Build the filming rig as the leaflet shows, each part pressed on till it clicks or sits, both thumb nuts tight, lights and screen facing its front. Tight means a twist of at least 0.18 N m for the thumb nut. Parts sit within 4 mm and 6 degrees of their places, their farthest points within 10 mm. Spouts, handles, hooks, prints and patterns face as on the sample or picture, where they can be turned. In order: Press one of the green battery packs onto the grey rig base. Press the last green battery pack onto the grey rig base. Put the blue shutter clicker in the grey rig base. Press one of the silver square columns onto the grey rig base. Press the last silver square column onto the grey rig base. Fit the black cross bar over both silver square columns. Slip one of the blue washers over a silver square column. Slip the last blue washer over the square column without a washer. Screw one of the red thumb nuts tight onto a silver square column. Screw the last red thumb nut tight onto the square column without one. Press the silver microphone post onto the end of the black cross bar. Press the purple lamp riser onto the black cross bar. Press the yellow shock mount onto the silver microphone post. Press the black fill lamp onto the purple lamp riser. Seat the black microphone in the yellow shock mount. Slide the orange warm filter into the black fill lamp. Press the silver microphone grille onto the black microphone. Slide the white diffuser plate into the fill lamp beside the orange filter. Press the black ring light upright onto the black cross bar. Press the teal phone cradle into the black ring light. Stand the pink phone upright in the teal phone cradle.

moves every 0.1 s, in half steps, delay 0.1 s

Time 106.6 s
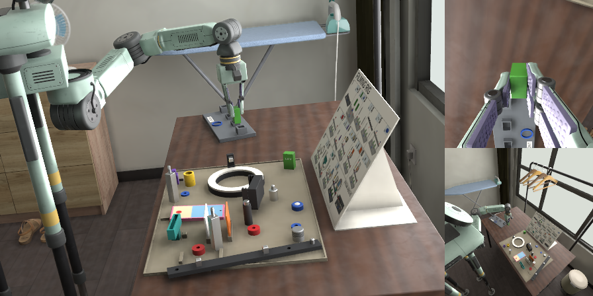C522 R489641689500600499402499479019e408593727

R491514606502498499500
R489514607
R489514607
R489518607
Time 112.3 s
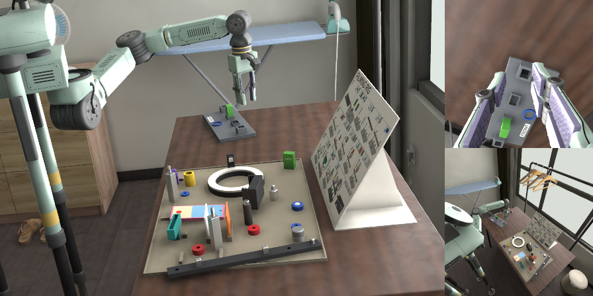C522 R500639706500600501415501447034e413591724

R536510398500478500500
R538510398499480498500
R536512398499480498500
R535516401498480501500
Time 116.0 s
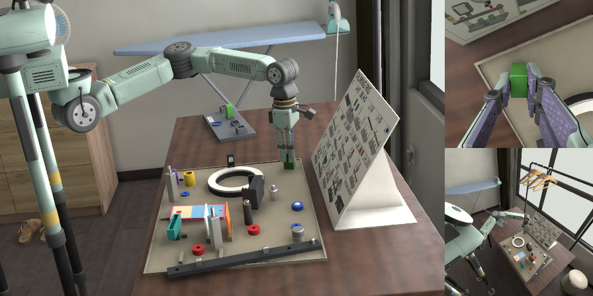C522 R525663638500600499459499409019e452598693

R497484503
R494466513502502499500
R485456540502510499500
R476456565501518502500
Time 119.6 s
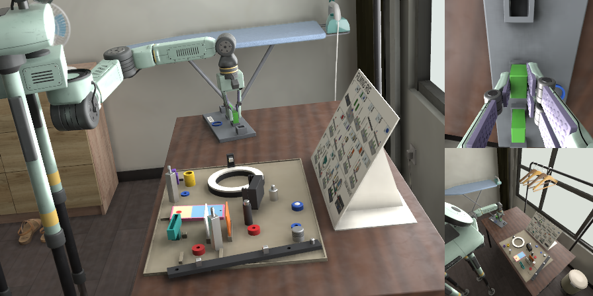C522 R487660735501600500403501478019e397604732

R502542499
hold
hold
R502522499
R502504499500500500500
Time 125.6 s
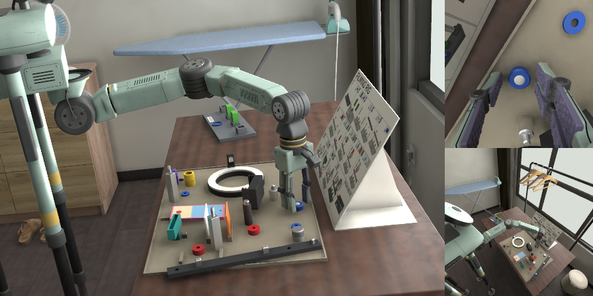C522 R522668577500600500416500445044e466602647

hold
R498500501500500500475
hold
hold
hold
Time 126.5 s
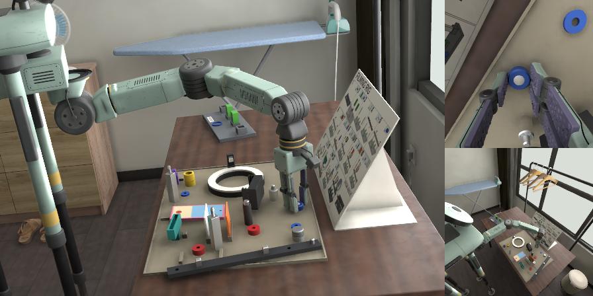C522 R522668577500600500416500445028e466602648

hold
hold
hold
hold
R501484502
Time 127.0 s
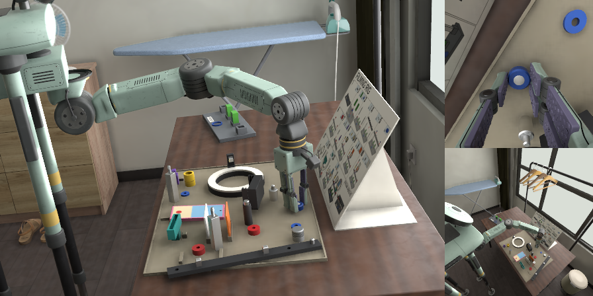C522 R522668577500600500416500445028e466602648

R498466507
R490448530500498500500
R483442556
R478446577498498501500
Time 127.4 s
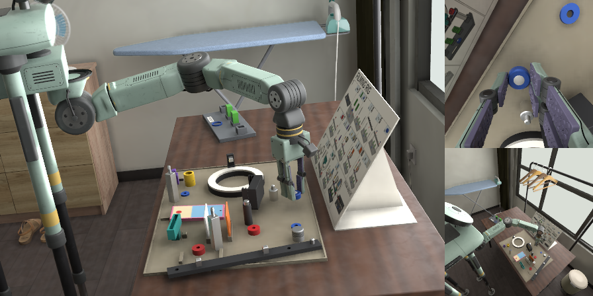C522 R521660581501600500417501445028e466598651

R473456587
R470466595501496502500
R469474598
R469478599501498502500
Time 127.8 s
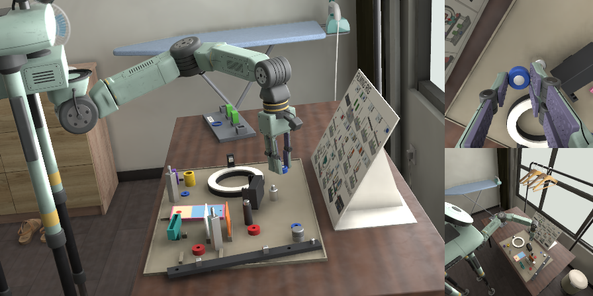C522 R515651601501600499418500443028e460591670

R468480602501496502500
R468484602
R469488599501498502500
R468490602501498502500
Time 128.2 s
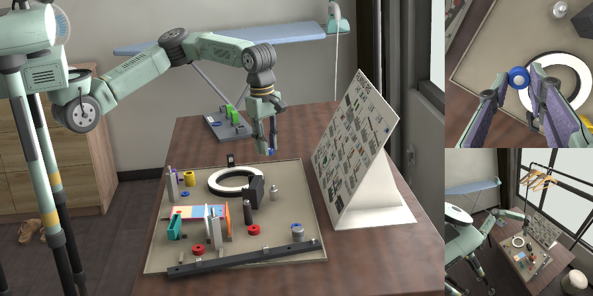C522 R508647623501600499419500441028e450587690

R469490604501496502500
R468492602
R469494598501498502500
R470496601501496502500
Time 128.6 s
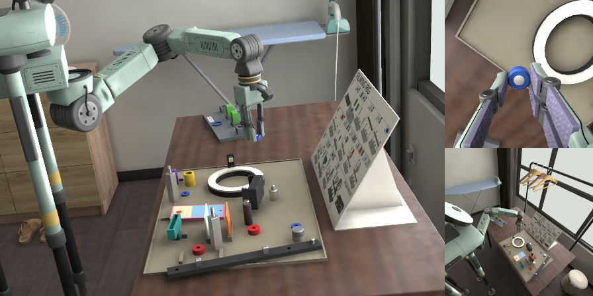C522 R501645645500600499420500440028e437586706

R470496601
R468498602502498499500
R468500602502496499500e431512548
R468500602
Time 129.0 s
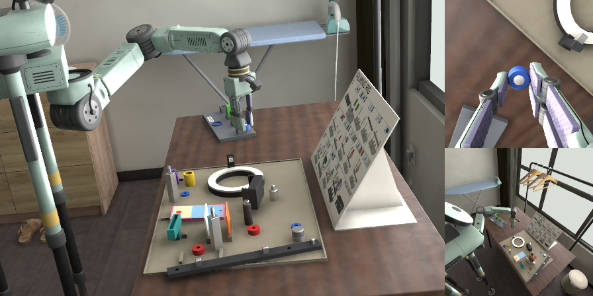C522 R494644668501600500422501438028e422586718

R469502599501498502500
R469504599501498502500
R469506599501496502500
R469506599
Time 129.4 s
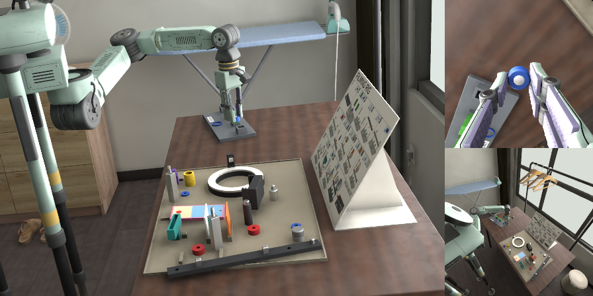C522 R487645690500600500423500436028e406589726

R468508602502496499500
R469510599
R469512599500498500500
R469514598501496502500
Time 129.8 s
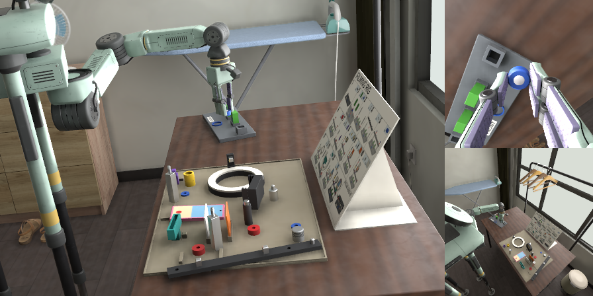C522 R480647712500600500424500434028e393592731

R469518598
R471524597502498499500
R473530592500498500500
R478538571
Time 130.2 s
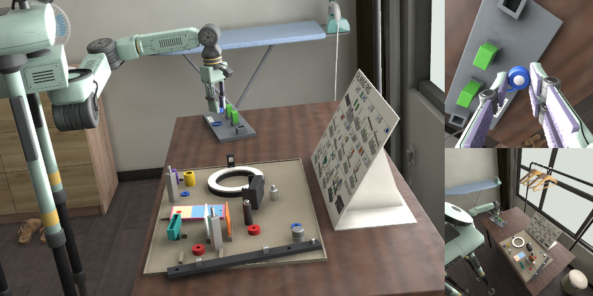C522 R473651734500600500426500433028e384596733

R486542542502498499500
R495540519
R500534504
R502520499
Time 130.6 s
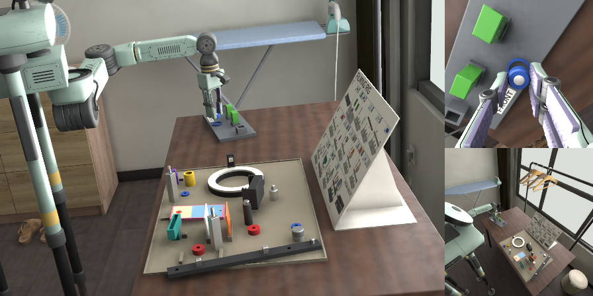C522 R471660742500600500427500432028e381601734

hold
hold
hold
R500508500
R498516501
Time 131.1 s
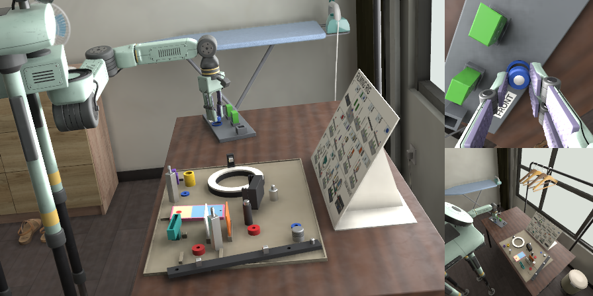C522 R471662742500600500427500432028e381602734

R498520501
R500518500
R500512500
hold
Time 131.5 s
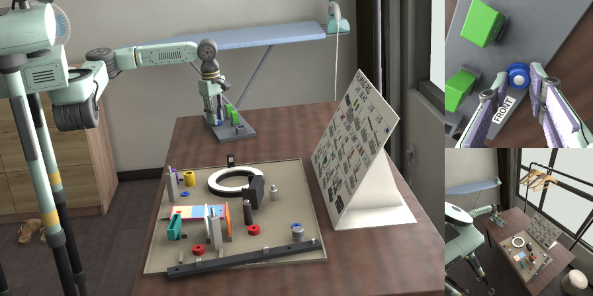C522 R471665742500600500427500432028e380604735

hold
R500500500
R500500500500500500512
hold
hold
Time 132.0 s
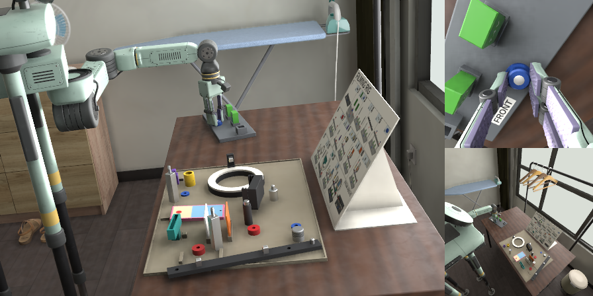C522 R471666742500600500427500432029e380604735

hold
hold
hold
R502496499
R501482497
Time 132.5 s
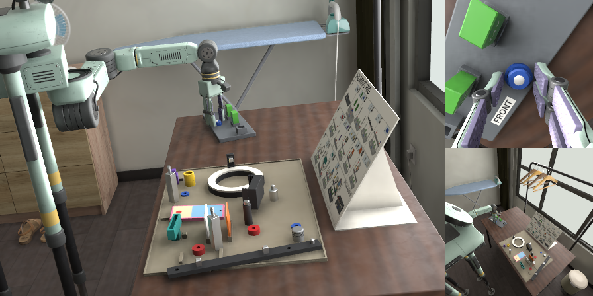C522 R471666742500600500427500432040e380604735

R498464494500500500494
R493444475
R490432450500498500500
R485434427
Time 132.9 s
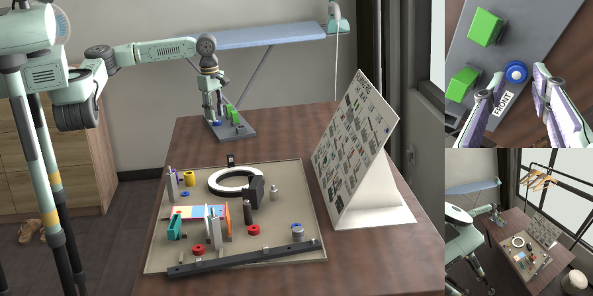C522 R470658739500600500427500432034e380600734

R481448411500496500500
R479458401
R479466399499498503500
R477470395499496503500
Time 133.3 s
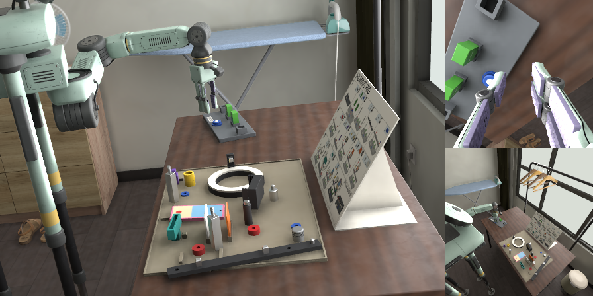C522 R466646721501600501428501430034e377592732

R477474395498496501500
R478478393498496501500
R478482393498496501500
R478486393
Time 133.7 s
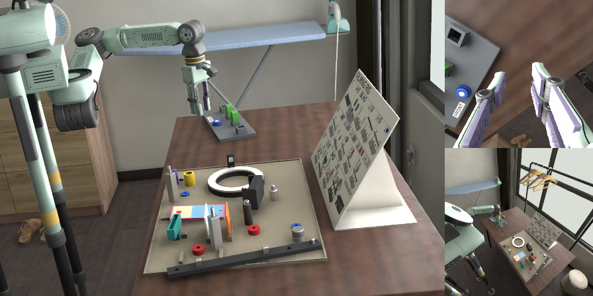C522 R461640698500600501430501428034e377585730

R478488391498498501500e533482492
R477488395498496501500e547506499
R478490393496496501500e556504496
R478492391496496501500e570502488
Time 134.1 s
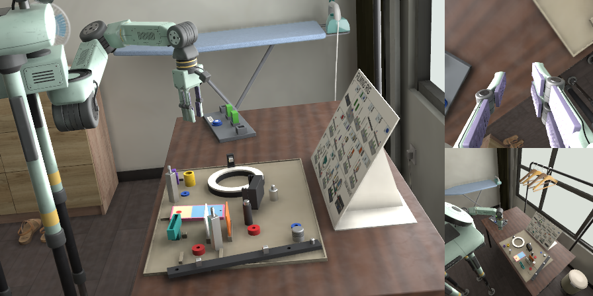C522 R456637675500600502432501427034e385582729

R478492391498496501500e578500485
R478496393e579490476
R478498393498496501500e591498469
R478498391e598498460
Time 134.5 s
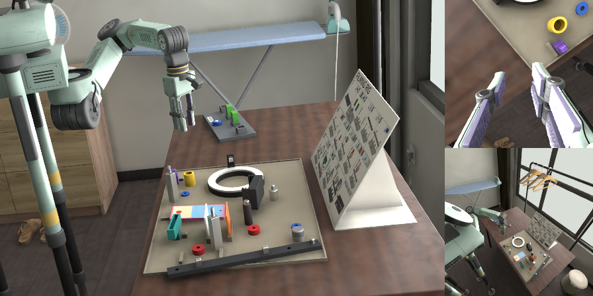C522 R451635651500600501434501425034e401580725

R478498393498496501500e603500450
R478500393e610510441
R478504393498498501500e608508429
R480508396498496501500e599506422
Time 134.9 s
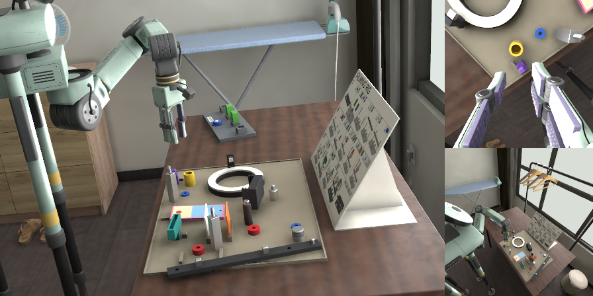C522 R446635627500600501436501423034e424580714

R481512406e585508420
R486514430497498499500e557504437
R492516456e532500460
R495510481
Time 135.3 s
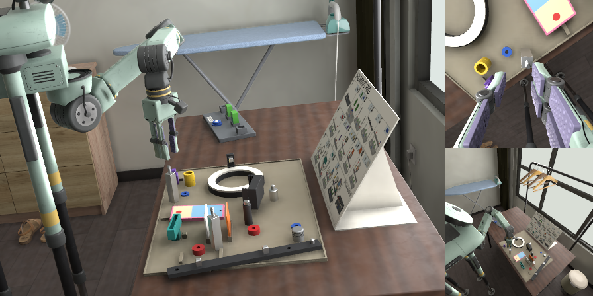C522 R442637607500600501438501422034e442581697

hold
hold
hold
R502508499
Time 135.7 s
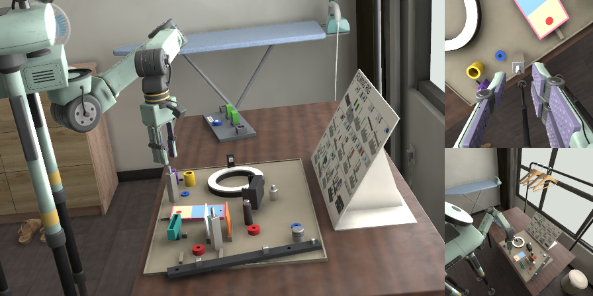C522 R442639605500600500438500422034e444581695

R502520499
R502536499
R502546499
R501550502
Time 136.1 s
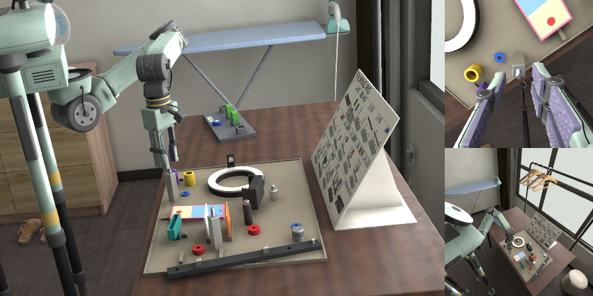C522 R442643605500600500438500422034e445582695

R500550500500500500500
R500540500
R500526500
hold
